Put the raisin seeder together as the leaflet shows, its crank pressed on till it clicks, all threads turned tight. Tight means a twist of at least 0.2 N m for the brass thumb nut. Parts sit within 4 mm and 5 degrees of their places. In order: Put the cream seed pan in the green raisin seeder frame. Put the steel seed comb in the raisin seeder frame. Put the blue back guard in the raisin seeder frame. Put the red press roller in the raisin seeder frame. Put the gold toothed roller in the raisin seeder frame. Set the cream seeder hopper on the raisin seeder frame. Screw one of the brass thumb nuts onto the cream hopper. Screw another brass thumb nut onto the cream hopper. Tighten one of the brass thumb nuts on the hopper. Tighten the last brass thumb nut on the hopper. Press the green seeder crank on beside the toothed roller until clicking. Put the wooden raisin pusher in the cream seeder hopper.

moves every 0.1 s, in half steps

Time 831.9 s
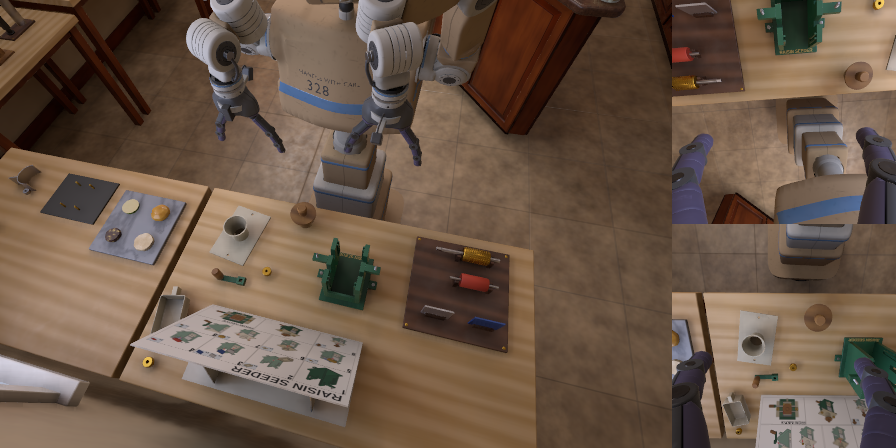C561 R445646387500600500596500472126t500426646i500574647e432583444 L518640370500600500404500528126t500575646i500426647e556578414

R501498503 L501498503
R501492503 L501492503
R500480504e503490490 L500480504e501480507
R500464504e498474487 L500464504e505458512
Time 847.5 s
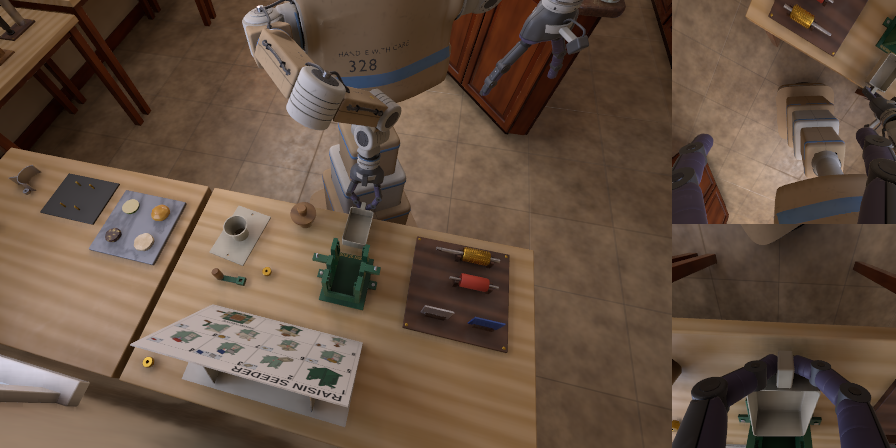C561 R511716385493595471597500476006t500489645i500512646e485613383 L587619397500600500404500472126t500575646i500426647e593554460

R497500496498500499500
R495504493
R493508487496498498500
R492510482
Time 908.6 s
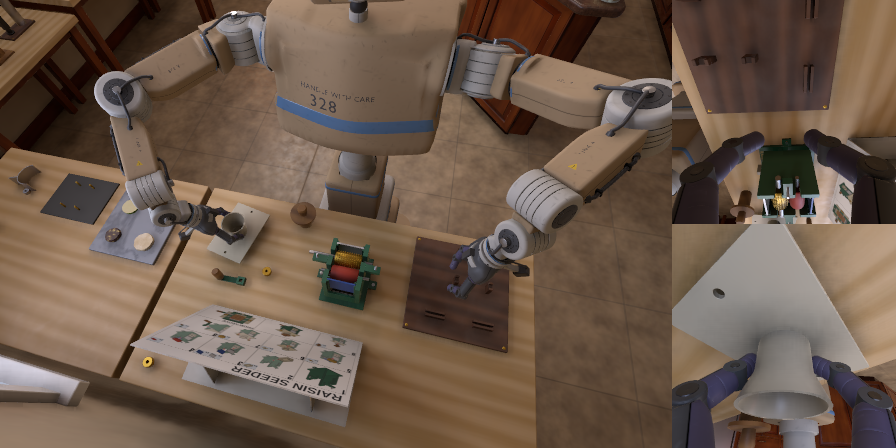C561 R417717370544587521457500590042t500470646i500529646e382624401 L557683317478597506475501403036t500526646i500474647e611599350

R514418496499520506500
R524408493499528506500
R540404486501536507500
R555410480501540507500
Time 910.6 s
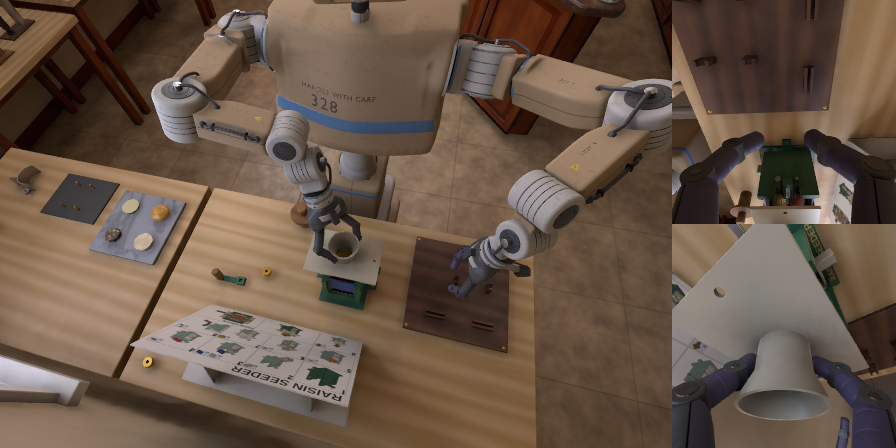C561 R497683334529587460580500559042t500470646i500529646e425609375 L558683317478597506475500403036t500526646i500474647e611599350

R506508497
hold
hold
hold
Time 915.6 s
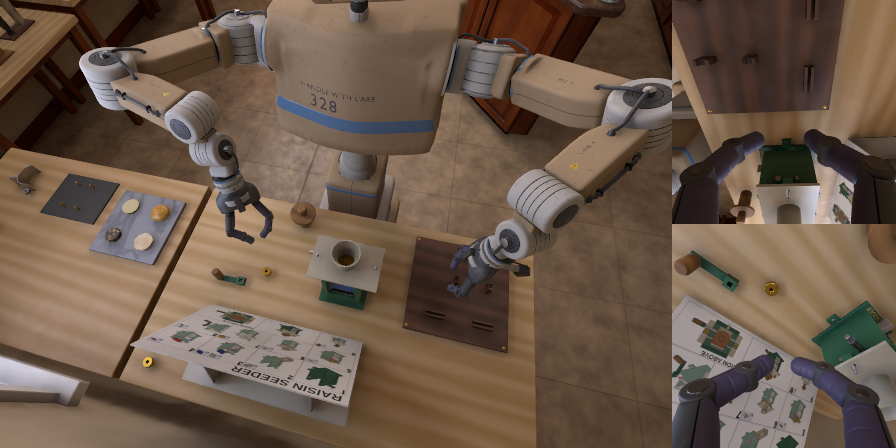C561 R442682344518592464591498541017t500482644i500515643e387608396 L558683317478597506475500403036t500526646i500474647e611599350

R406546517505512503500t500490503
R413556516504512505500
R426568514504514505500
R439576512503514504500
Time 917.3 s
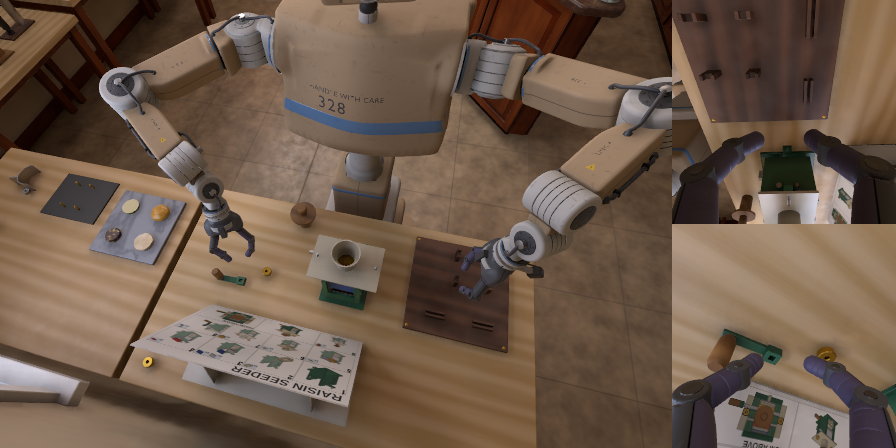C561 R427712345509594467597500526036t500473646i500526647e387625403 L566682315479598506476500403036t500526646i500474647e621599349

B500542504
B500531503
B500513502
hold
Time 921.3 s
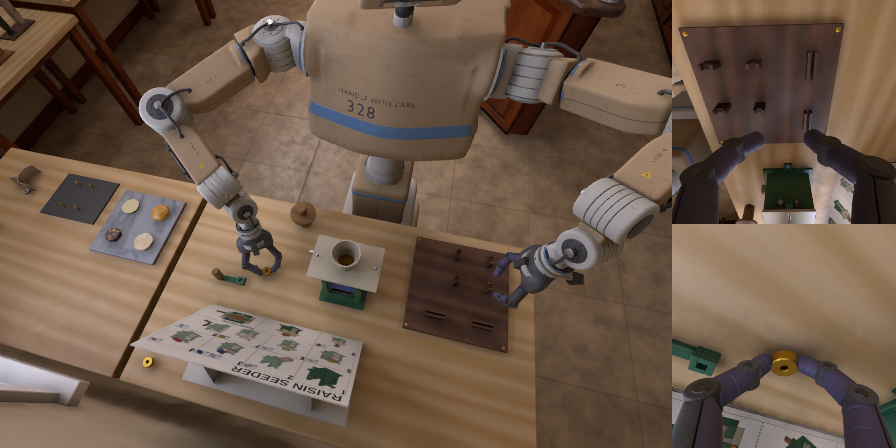C561 R441725339509594467596500527019t500482646i500518646e401633398 L581683312478597506477500403036t500526646i500474647e634599346

hold
hold
hold
R501490503
R501476503
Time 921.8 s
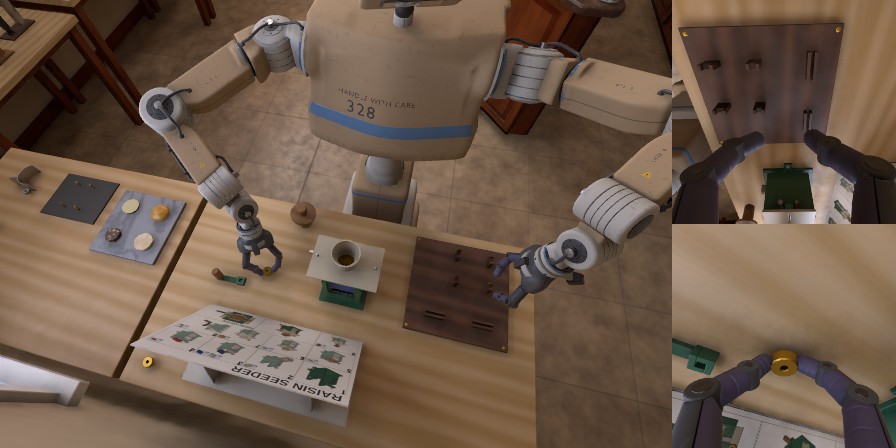C561 R441724339509594467596500527019t500482646i500518646e401633398 L581683312478597506477500403036t500526646i500474647e634599346

R502454501500496500500
R505432498500490500500
R511412497502486501500e498448495
R517398494502482501500e504438489
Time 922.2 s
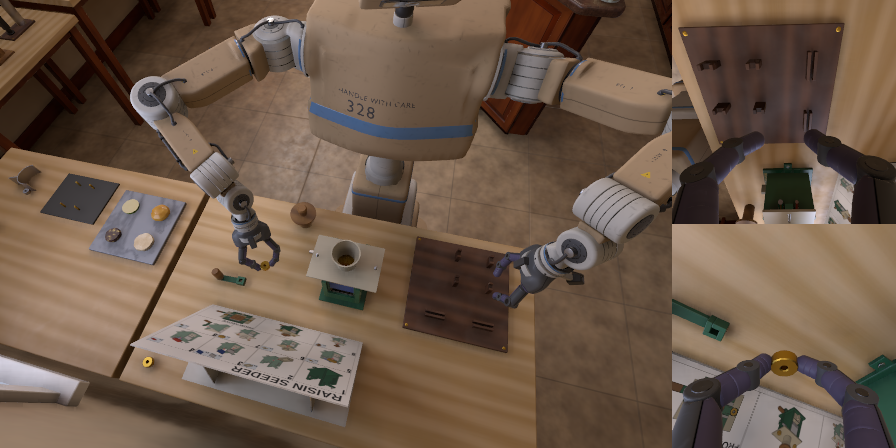C561 R443711339511594468594500533019t500482646i500518646e400625398 L581683313478597506477501403036t500526646i500474647e634599346

R528394490502480501500e515438481
R539396487504478502500
R552402481502478501500
R564408476503478499500
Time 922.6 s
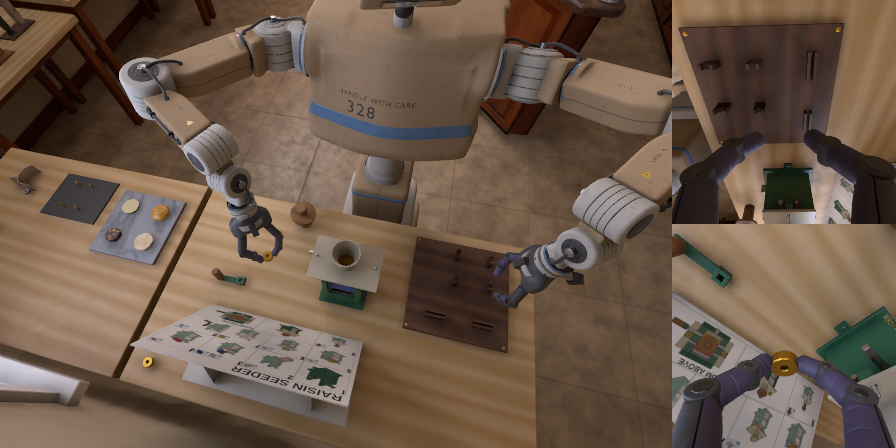C561 R451689336515594471588501547019t500482646i500518646e404612394 L581683312478597506477500403036t500526646i500474647e634599346

R575422473503478499500
R584428471502476501500
R592442471500476500500
R596454471500478500500e575466450
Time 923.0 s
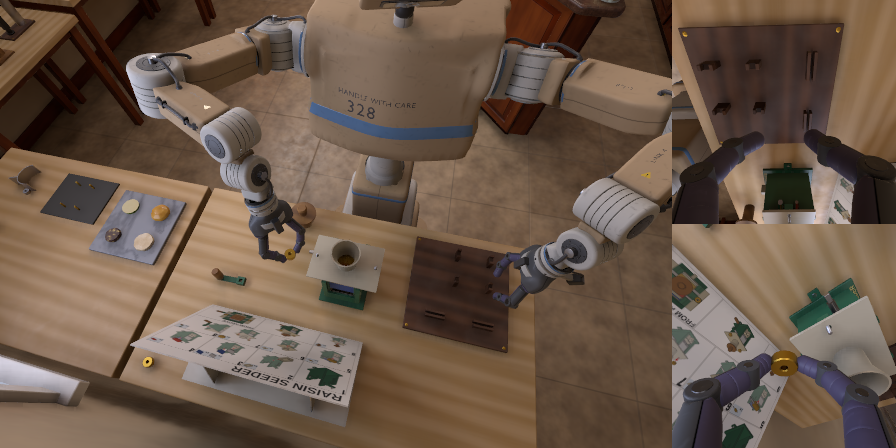C561 R468675330519595475579500562019t500482646i500518646e416603384 L581683312478597506477500403036t500526646i500474647e634599346

R601466471498478499500e582474451
R605480471498478499500e585484453
R606496478499478497500
R604510485499478497500
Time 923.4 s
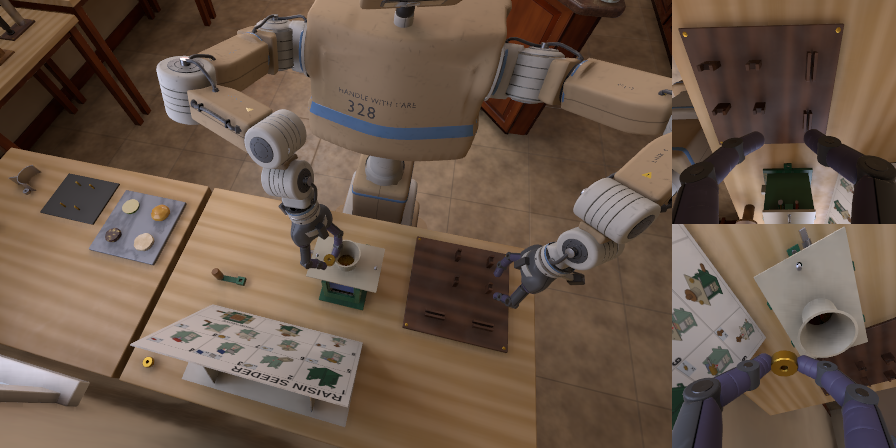C561 R492670324524595479567500574019t500482646i500518646e435599374 L581683312478597506477500403036t500526646i500474647e634599346

R597528494498478499500
R591542505496478498500
R573554517496480498500
R550556525496484498500
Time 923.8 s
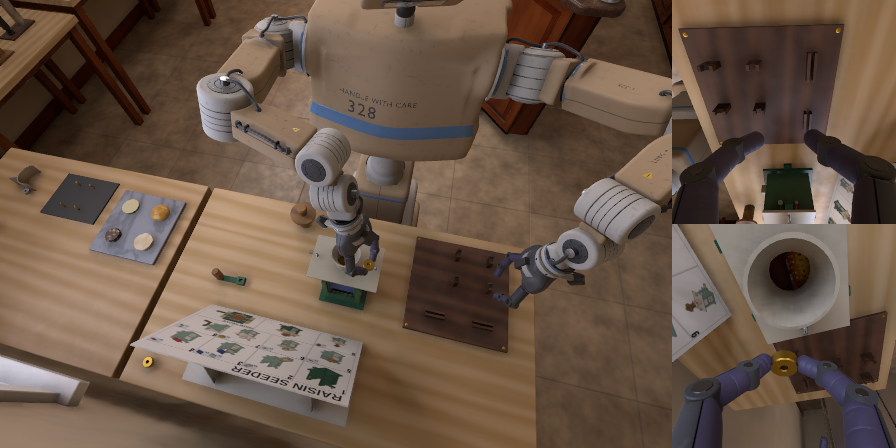C561 R511679324527595482555500584019t500482646i500518646e449604369 L581683312478597506477500403036t500526646i500474647e634599346

R529544525497488496500
R514530519499492497500
R504514514
hold
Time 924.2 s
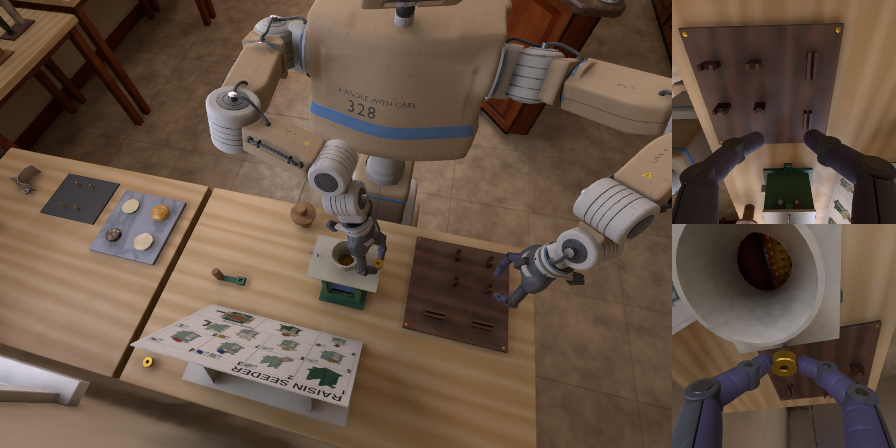C561 R516687328530594483549500587019t500482646i500518646e450609368 L581683312478597506476500403036t500526646i500474647e634599346

R498498504
hold
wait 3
R495496504
hold
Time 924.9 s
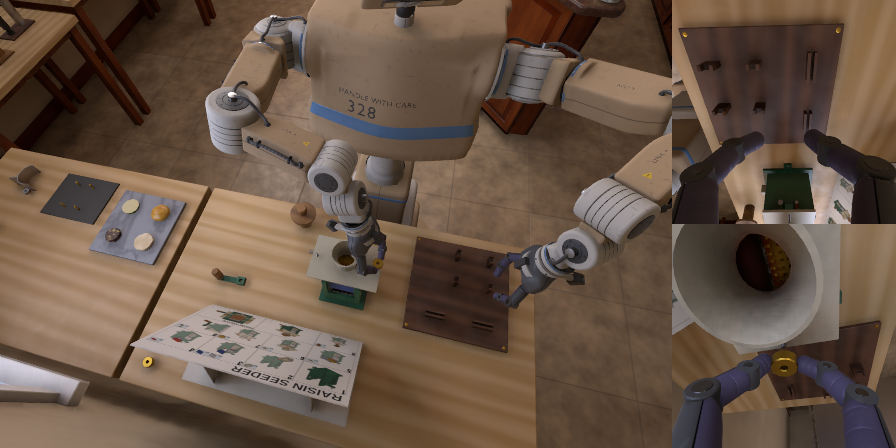C561 R516687328530594483549500587019t500482646i500518646e450609368 L581683312478597506477500403036t500526646i500474647e634599346

hold
hold
R498500504
R498504504
R498508504
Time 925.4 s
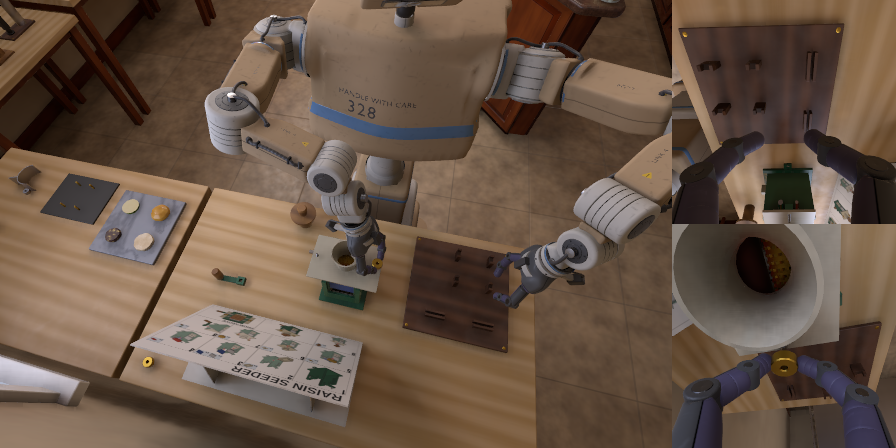C561 R516688328530594483549500587019t500482646i500518646e449610368 L581683312478597506477500403036t500526646i500474647e634599346

R496512503
R496512503
R498512504
R498510504
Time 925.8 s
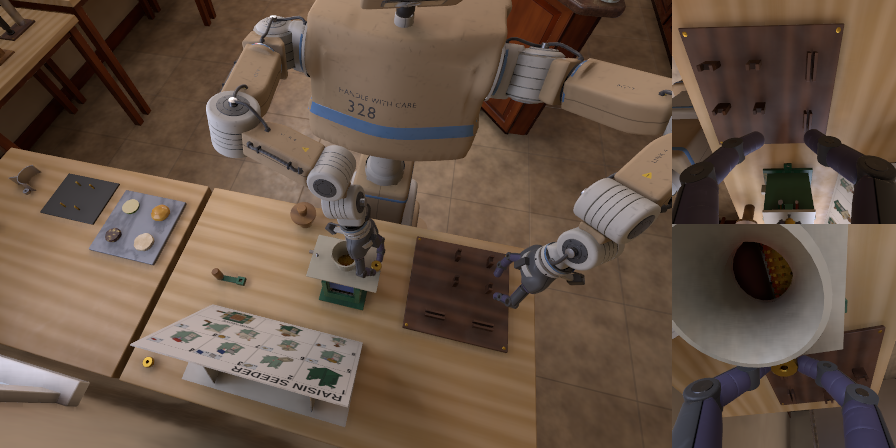C561 R515691328529594483549500587019t500482646i500518646e449612367 L581683312478597506477500403036t500526646i500474647e634599346

R500506504
hold
R501500503
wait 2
Rt500512495i500482493
Rt500504499i500494498
Rt500499500i500501500
Rt500497500i500503500
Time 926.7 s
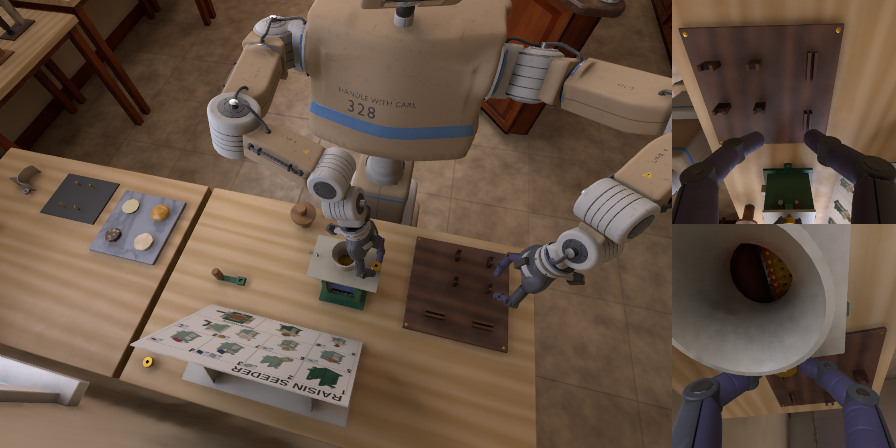C561 R515692328529594483549500587021t500481646i500519646e449613367 L581683312478597506477500403036t500526646i500474647e634599346

Rt500495500i500505500
Rt500494500i500506500
hold
Ri500502500
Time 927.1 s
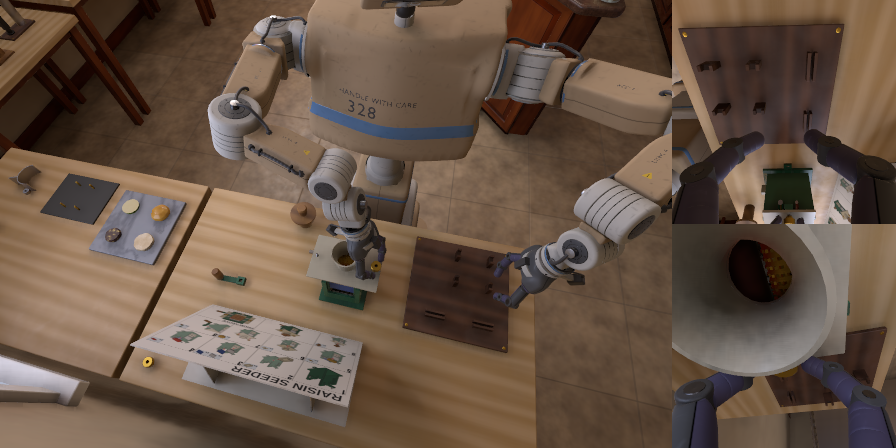C561 R516692328530594483549500587033t500475646i500524646e450613367 L581683312478597506477501403036t500526646i500474647e634599346

R496496503
R496488503
R495478504
R494462506
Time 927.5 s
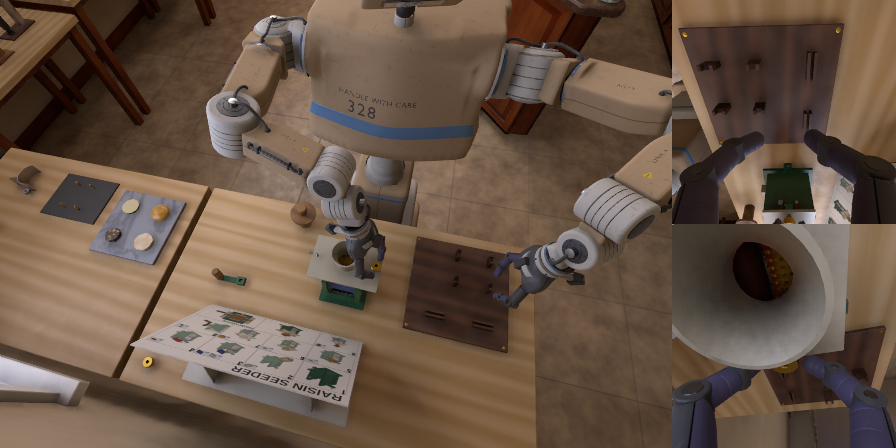C561 R515690328530594483549500587034t500474646i500525646e449612367 L581683312478597506477500403036t500526646i500474647e634599346

R492446507499502502500t500499500i500502500
R480432507499508502500
R467422509501514503500e484448516
R447424514503520504500e474446522
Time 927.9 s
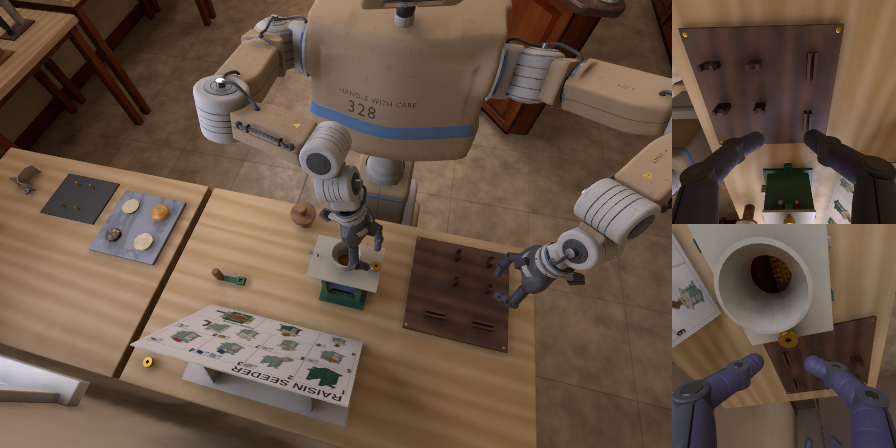C561 R511676329527594481554501584036t500473646i500527646e446602370 L581683312478597506477501403036t500526646i500474647e634599346

R430430516502524505500e462450527
R415442517502524505500e453450536
R403454518502524505500e447454542
R398464519502526505500e444458547
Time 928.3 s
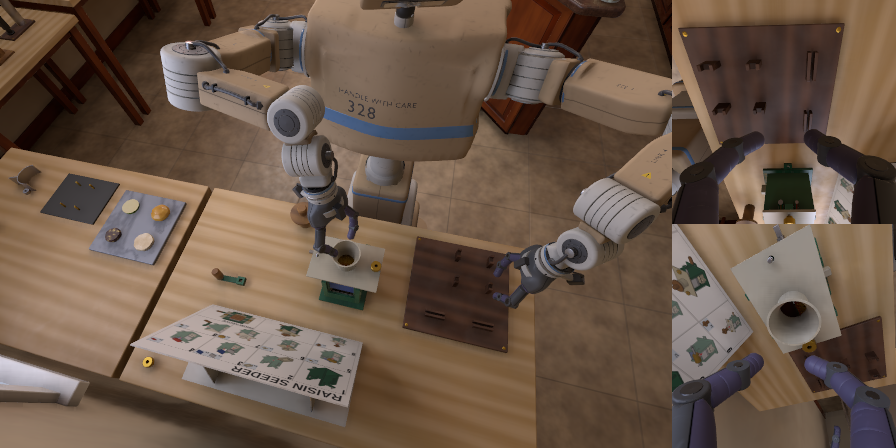C561 R493664331520595477568503573037t500473646i500527646e435592378 L581683312478597506477501403036t500526646i500474647e634599346

R394468522502528505500e443466549
R393476521499526506500e447472551
R390480521499526506500e448478553
R393484521500526504500e450488550
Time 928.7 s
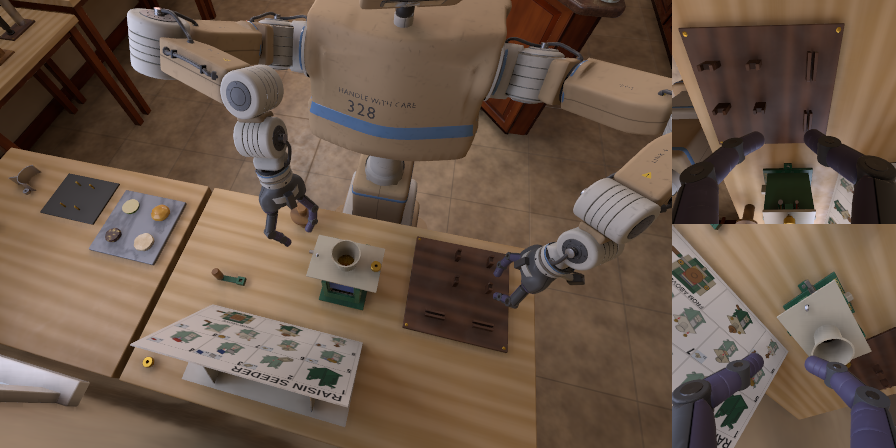C561 R470659335512596473581506558037t500473646i500527646e422585389 L581683312478597506477501403036t500526646i500474647e634599346

R393488521498526504500e453492552
R394492519497526505500e459492553
R394494519497526505500e461500549
R391496520497526505500e458510548
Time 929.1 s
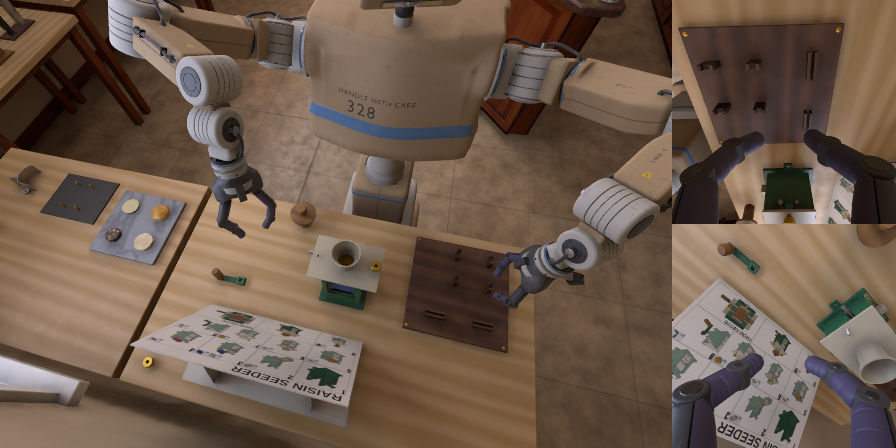C561 R446657338504595470591509540037t500473646i500527646e411584401 L581683312478597506477501403036t500526646i500474647e634599346

R391500520495526504500e459516546
R394502522495526504500
R394504522495526504500
R394508519494526503500
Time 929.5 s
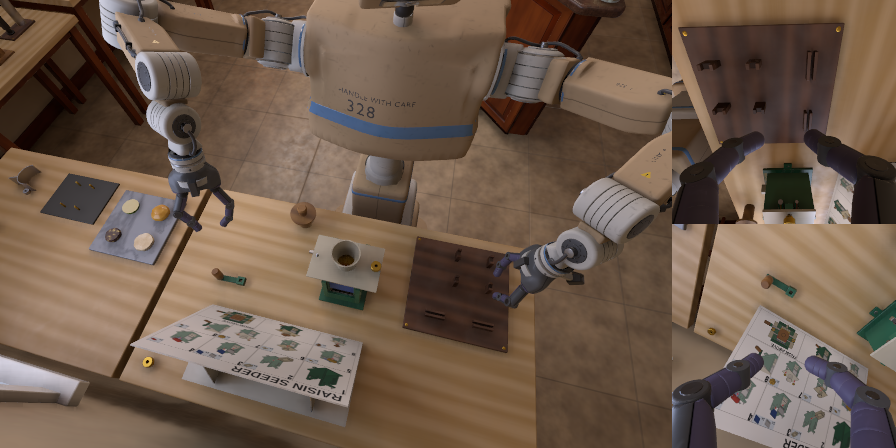C561 R422658341496594467597512522037t500473646i500527646e401588412 L581683313478597506477500403036t500526646i500474647e634599346

R392510518494528503500
R395512520494526503500
R395516520493526505500e480524537
R395518520491526504500
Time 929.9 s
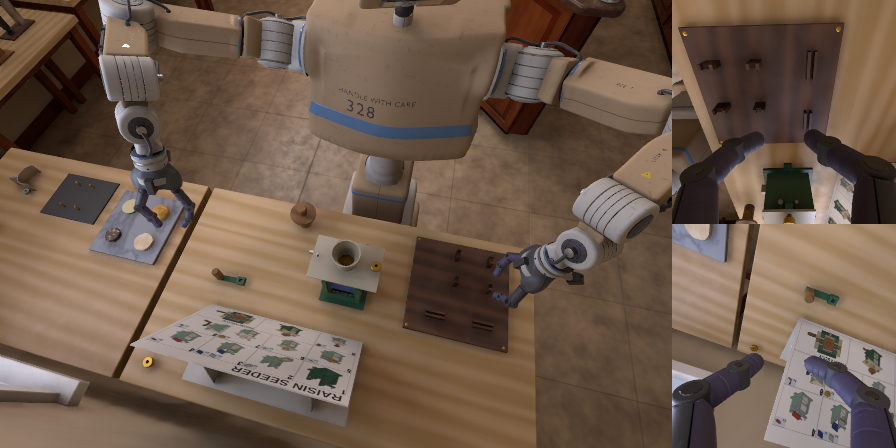C561 R399661344488592464599514502037t500473646i500527646e395595421 L581683313478597506477500403036t500526646i500474647e634599346

R396520518491526504500
R396526518492526502500
R398528519489526503500
R398532519489526503500
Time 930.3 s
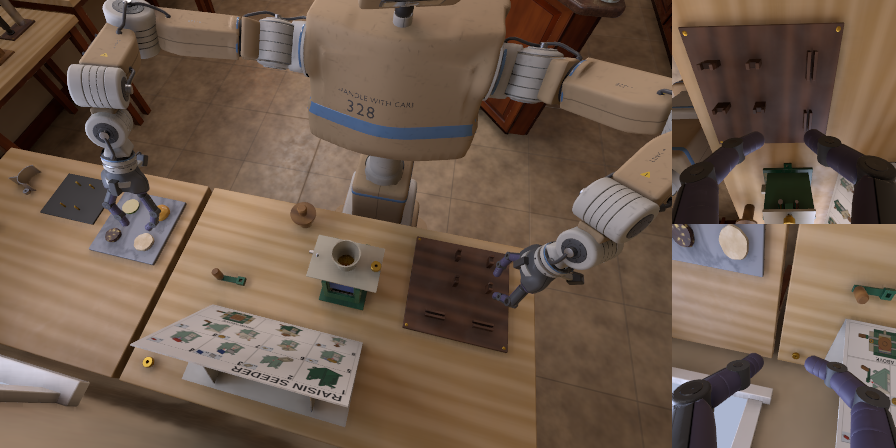C561 R375667347480590461597514482037t500473646i500527646e391603428 L581683312478597506477500403036t500526646i500474647e634599346

R404534516489524503500
R407540515487524502500
R407546515487526502500
R409552516487526502500e494542499
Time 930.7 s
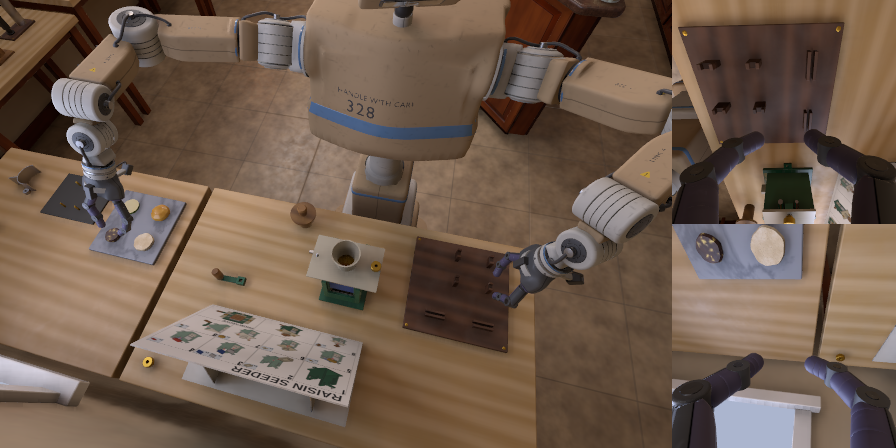C561 R354677350472587459592512463037t500473646i500527646e389610431 L581683313478597506477500403036t500526646i500474647e634599346

R414558514486524504500
R422568514485524503500
R430574511485524503500
R441582508486522501500
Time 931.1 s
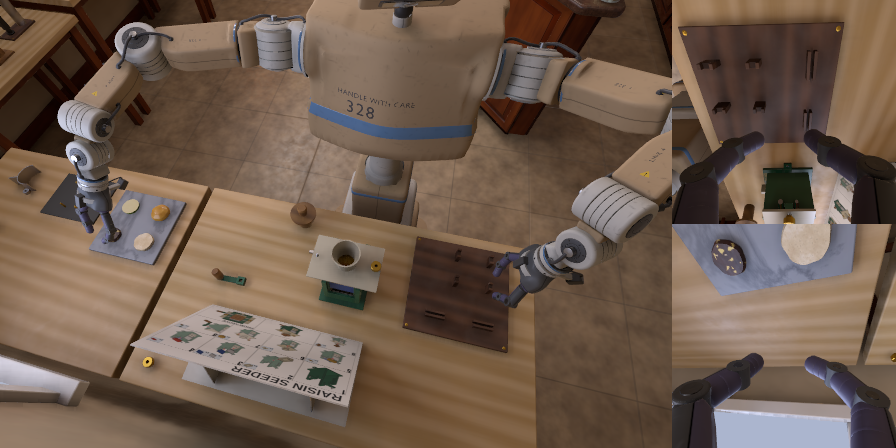C561 R336692353464583457584509446037t500473646i500527646e388618429 L581682313478597506477500403036t500526646i500474647e634599346

R451588505484522500500
R466588504483520502500
R480582503486518501500
R493560501488514500500
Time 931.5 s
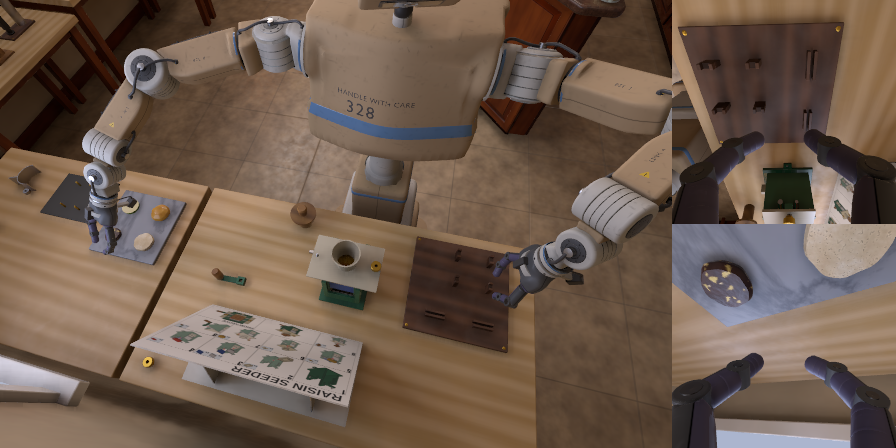C561 R326711354457578455575503434037t500473646i500527646e390629423 L581683313478597506477500403036t500526646i500474647e634599346

R502536496493508501500
R505516498
R505502498497500501500
hold
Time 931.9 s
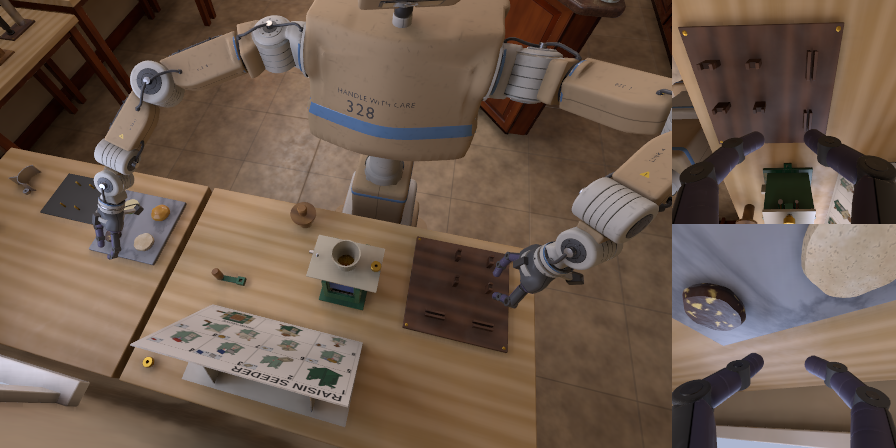C561 R326716354455577454572501431037t500473646i500527646e390633422 L581683313478597506477500403036t500526646i500474647e634599346

R504496500
hold
R504496500
R506496501
R507494499
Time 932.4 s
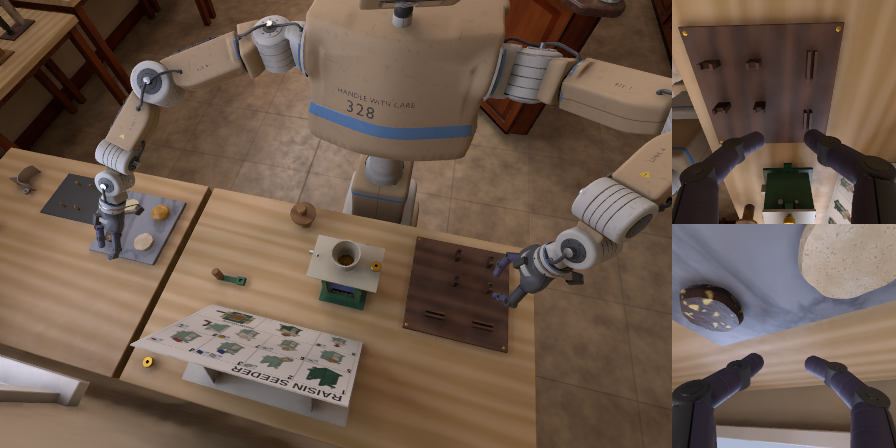C561 R326716354455577454572500431037t500473646i500527646e390633422 L581683313478597506477500403036t500526646i500474647e634599346

R507494499
R507494499
hold
hold
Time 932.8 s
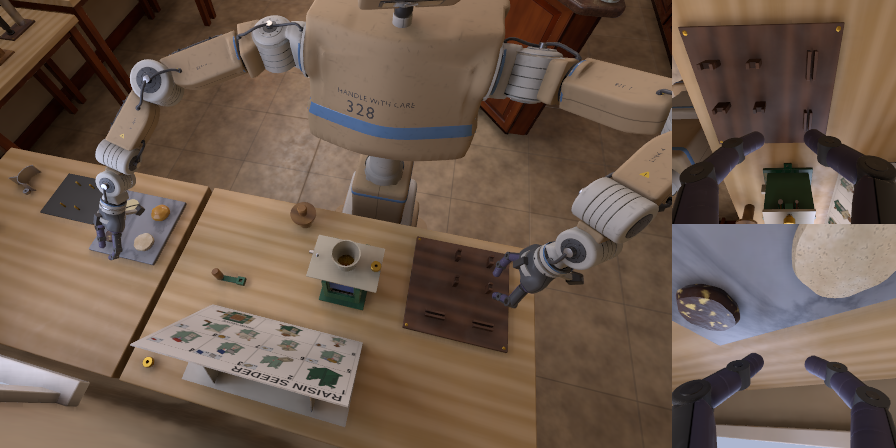C561 R327716353455576454572500431037t500473646i500527646e390632422 L581683313478597506477500403036t500526646i500474647e634599346

hold
B499499504
B496496515
B492493530
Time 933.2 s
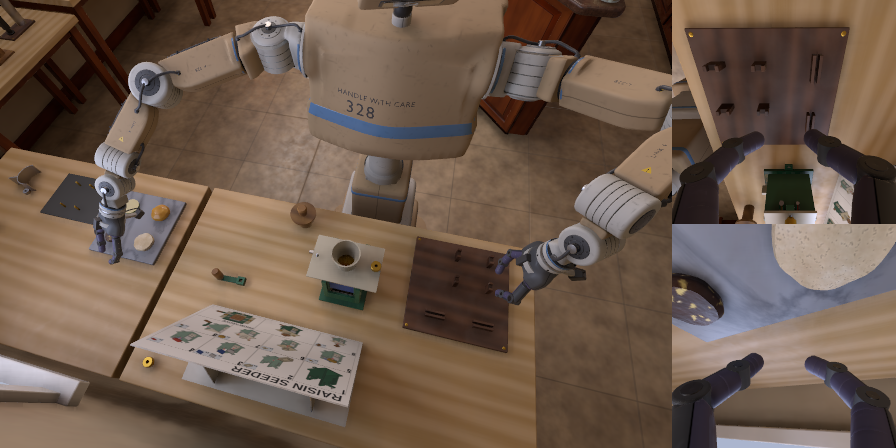C561 R328716348457577452574500433037t500473646i500527646e390632420 L583683315478597505480501402036t500526646i500474647e635599349

B488489544
B485486554
B482483564
B481482571
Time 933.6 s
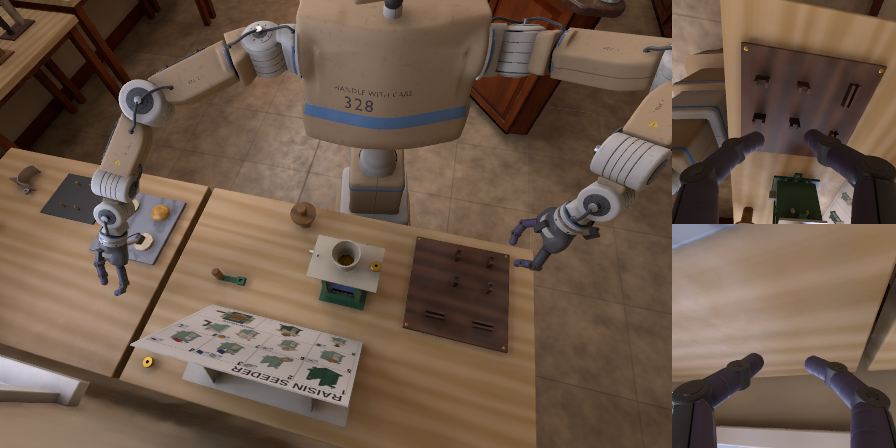C561 R340716323466576445585500447037t500473646i500527646e388632406 L597683335477597501497500400036t500526646i500474647e642599374

B481482572
B480481572
B481482568
B484484561
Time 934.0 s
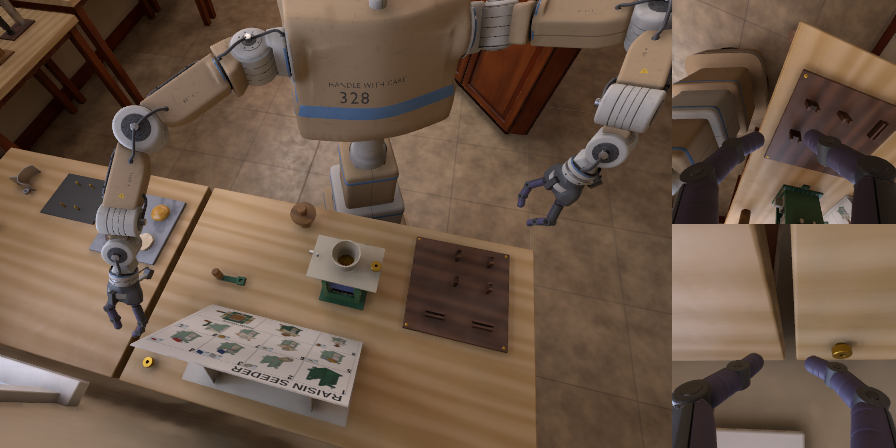C561 R360716295478576440594500466037t500473646i500527646e390632386 L609683360478597496518500402036t500526646i500474647e644599408

B487487551
B490491537
B494495522
hold
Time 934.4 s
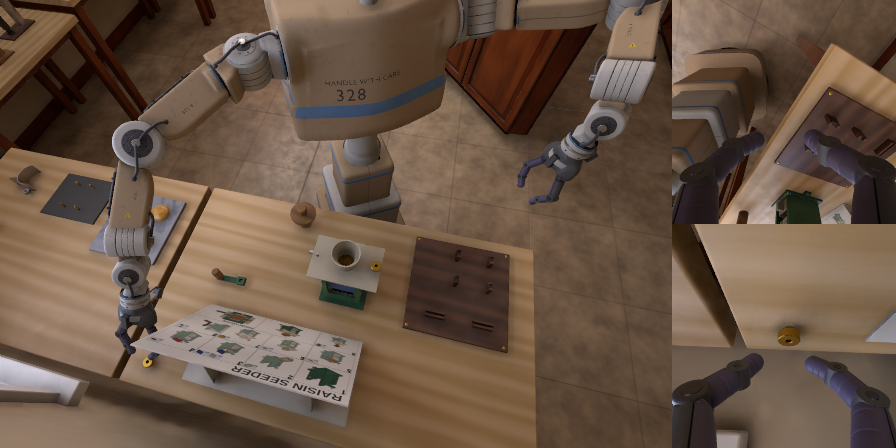C561 R371716284484577438597500475037t500473646i500527646e393632375 L612683372478597494527500404036t500526646i500474647e643599427

hold
hold
hold
R500496504
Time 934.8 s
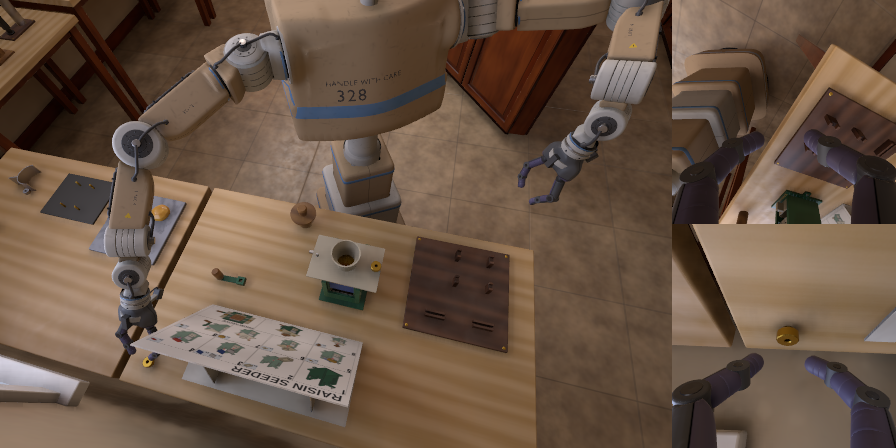C561 R371716284484577438597500475037t500473646i500527646e393632375 L612683372478597494527500404036t500526646i500474647e643599428

hold
hold
R503498499
R504500497
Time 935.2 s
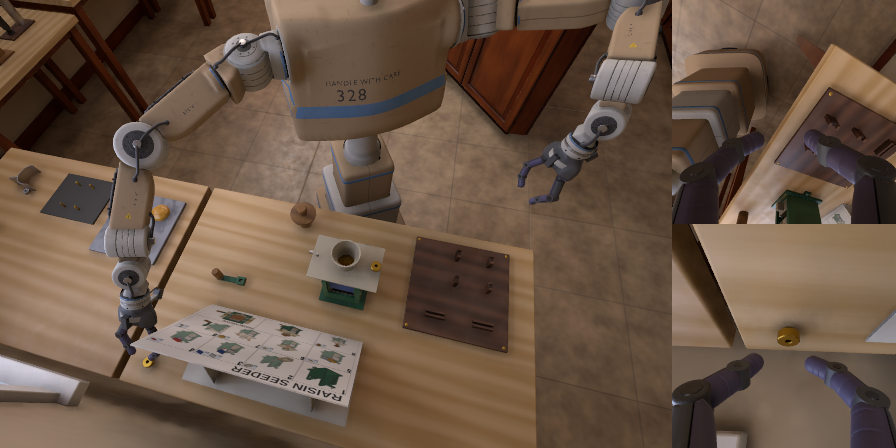C561 R371717283484577438597500475037t500473646i500527646e393633374 L612683372478597494527500404036t500526646i500474647e643599427

R504508493
R501516489
R503526490
R501530494500500500500
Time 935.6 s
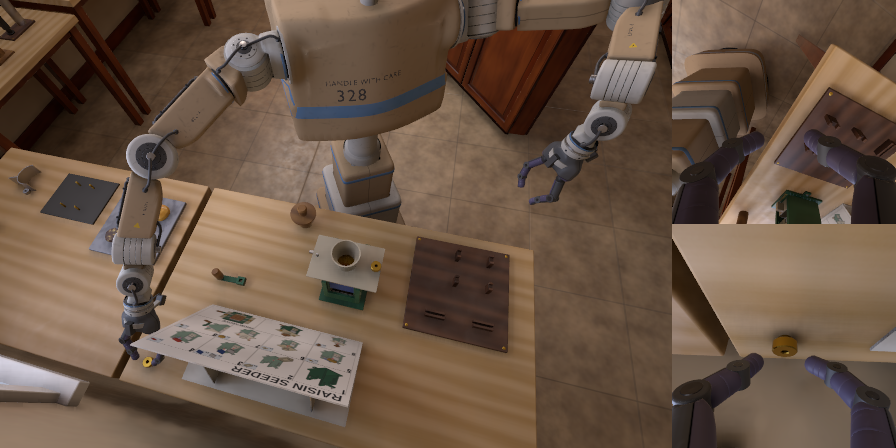C561 R371722281484577438597500475037t500473646i500527646e398637371 L612683372478597494527500404036t500526646i500474647e643599427

R499524497
R502514501
R503504504
hold
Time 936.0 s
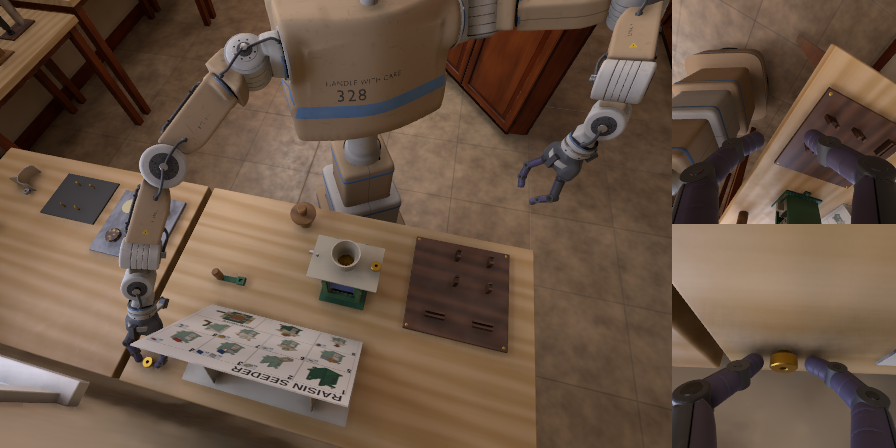C561 R371725280484577438597500475037t500473646i500527646e402642369 L612683372478597494527500404036t500526646i500474647e643599427

hold
Rt500505500i500496500
hold
Rt500505500i500496500
Rt500505500i500496500
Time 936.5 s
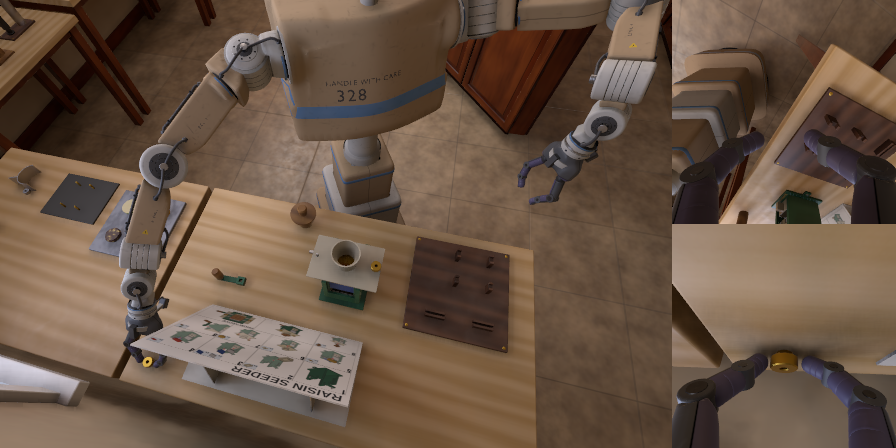C561 R371725280484577438597500475029t500478646i500523646e402642369 L612683372478597494527500404036t500526646i500474647e643599427

Rt500505500i500496500
Rt500505500i500496500
Rt500499500i500499500
Rt500505498i500492498
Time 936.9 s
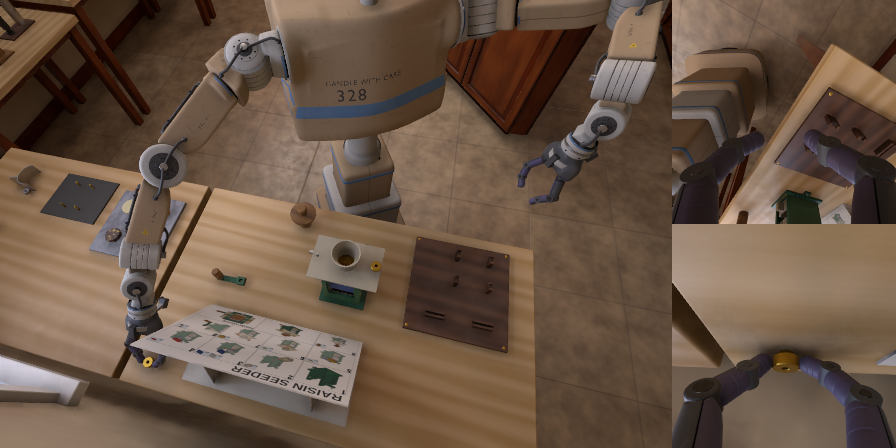C561 R371725280484577438597500475024t500481646i500521647e402642369 L612683372478597494527500404036t500526646i500474647e643599427

Rt500511495i500483493
Rt500517493i500476490
Ri500478491
Ri500478491
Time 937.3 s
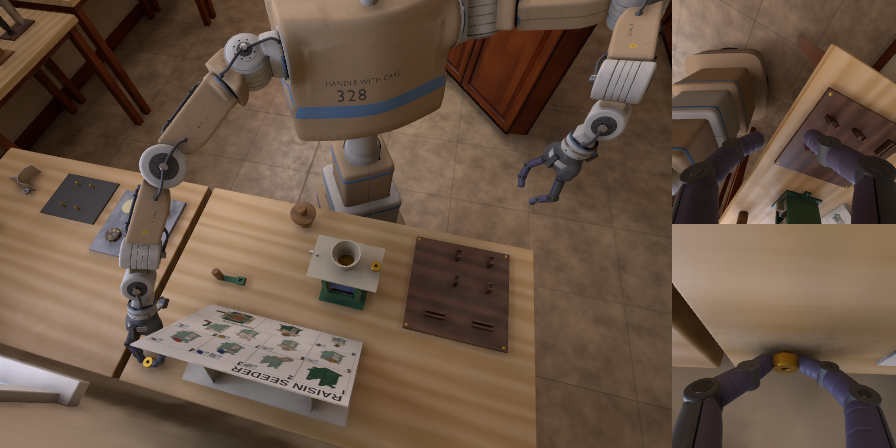C561 R371725280484577438597500475020t500483645i500519646e402642369 L612683372478597494527500404036t500526646i500474647e643599427

hold
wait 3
R500494504
hold
hold
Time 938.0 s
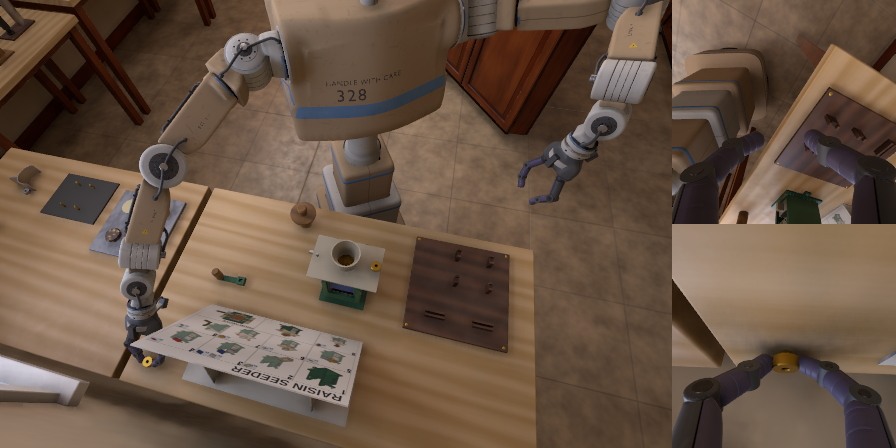C561 R371725280484577438597500475020t500483645i500519646e402642369 L612683372478597494527500404036t500526646i500474647e643599427

hold
R503486504
R502476505500498500500
R499458513502494501500
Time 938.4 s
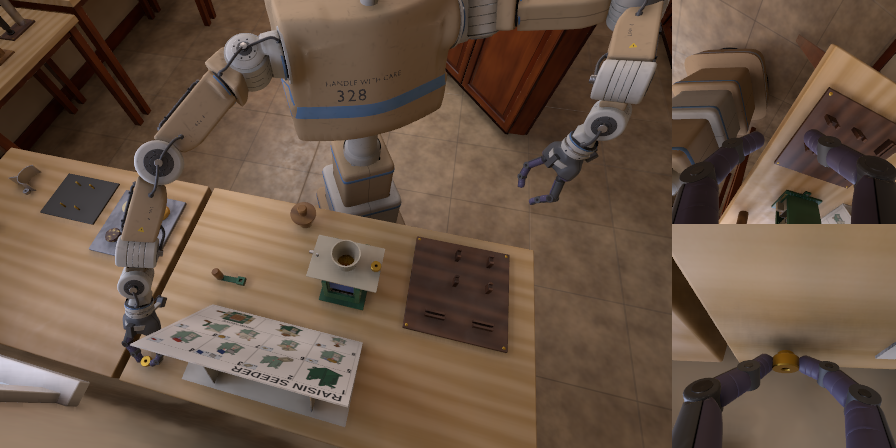C561 R371722281484577438597500476020t500483645i500519646e400640370 L612683372478597494527501404036t500526646i500474647e643599427

R504438523504488500500
R508424534507482499500
R519414545509476500500
R533416552511470501500
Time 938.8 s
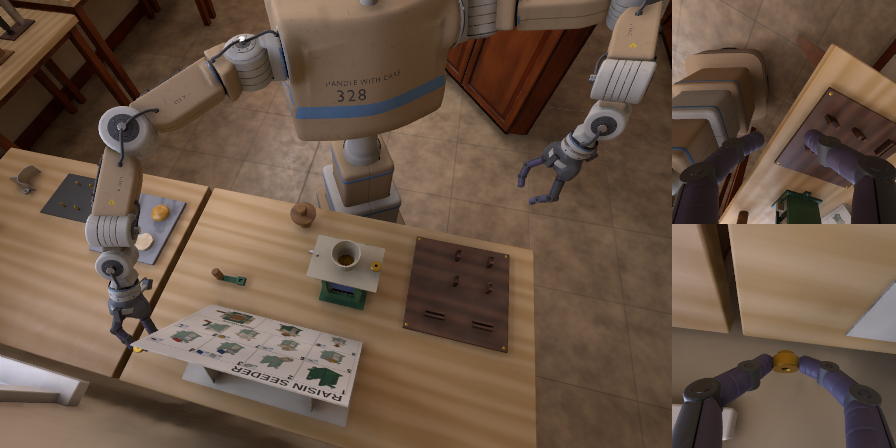C561 R373706288492580440600502490020t500483645i500519646e389627379 L612683372478597494527501404036t500526646i500474647e643599428

R546418557511468501500
R558426560509468500500
R570432559509466500500
R576442558510466499500
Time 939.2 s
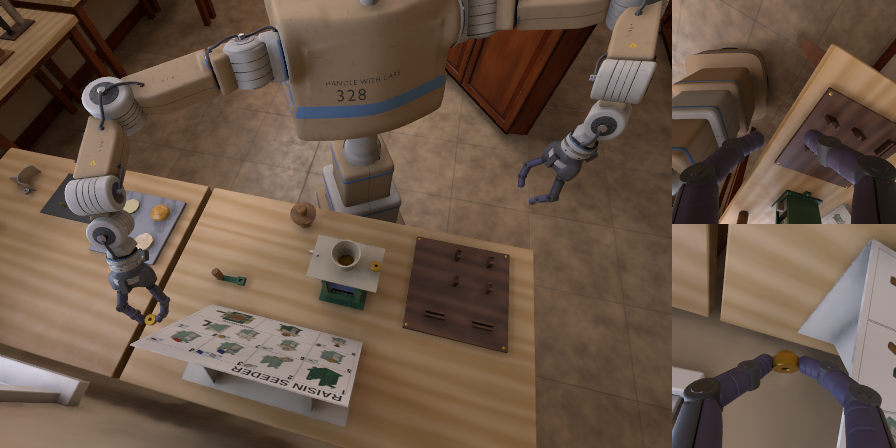C561 R386692301505583445599503514019t500483645i500519646e380622392 L612683372478597494527501404036t500526646i500474647e643599427

R581448556508466498500
R585454554505466498500
R589458554505466498500
R590462552505466498500
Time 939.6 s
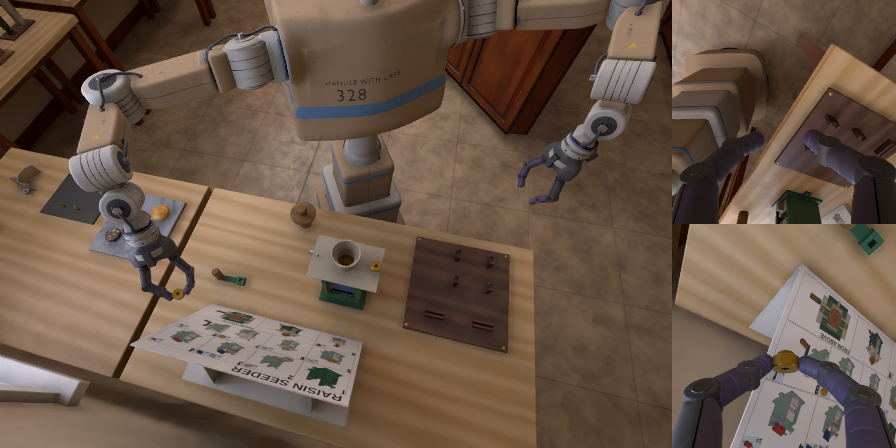C561 R404683312518585451593502538019t500483645i500519646e378622399 L612683372478597494527501404036t500526646i500474647e642599427

R593464551504466497500
R594470549505466496500
R595472548505466496500
R597474547502466496500
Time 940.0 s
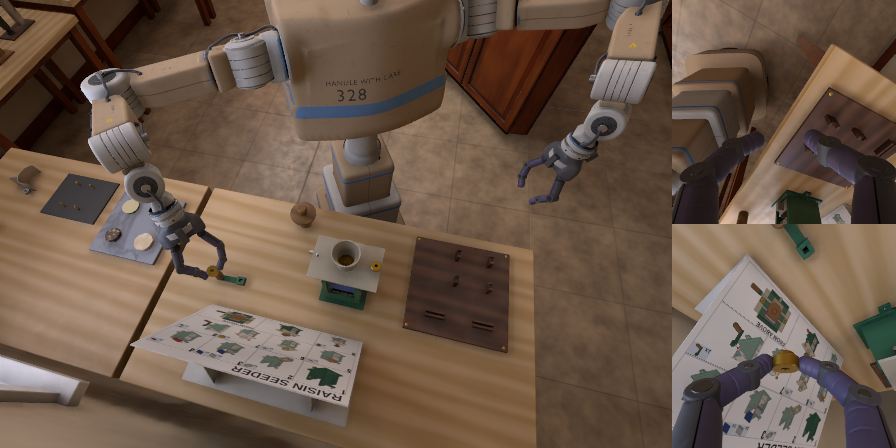C561 R424677323531586459580500560019t500483645i500519646e377621399 L612683372478597494527501404036t500526646i500474647e642599427

R598476545500468496500
R599480543499468493500
R599480543499466493500
R600482542499466493500
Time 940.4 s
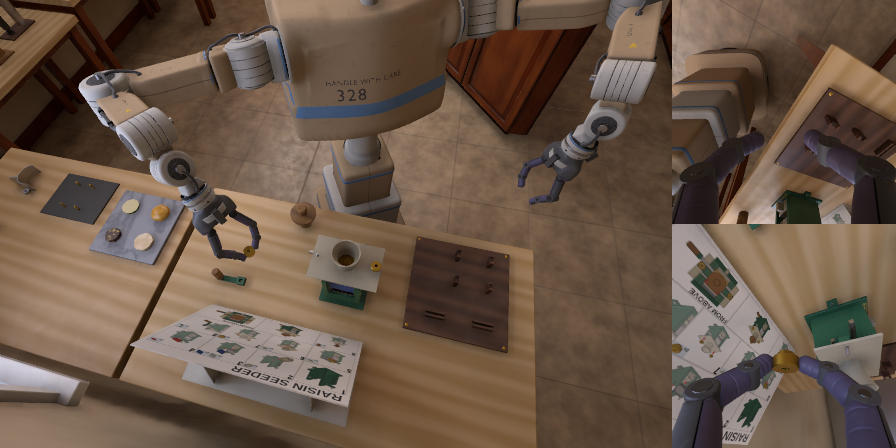C561 R445673333543584466564498577019t500483645i500519646e378620396 L612683372478597494527500404036t500526646i500474647e642599427

R603484541497466494500e516478468
R601486540497466494500e519474462
R601486540496466491500e525476459
R601488537496468491500e528478454
